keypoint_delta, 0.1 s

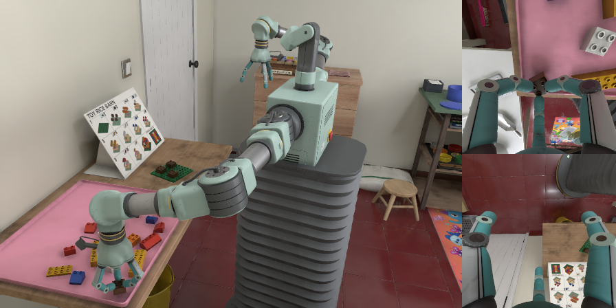R 142 445 1748, 0 100 0, -70 1 -71, 142, tips 0 -82 147, 71 41 147, -71 41 147. L -269 736 760, 0 100 0, -33 0 94, 22, tips 0 19 133, 17 -9 132, -17 -9 132. Base. Camera 777, 1 42 91, 100 -3 0

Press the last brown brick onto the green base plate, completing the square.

R500500500 L505476551504501486497501514t500494497i493504496m507504496 B500500500
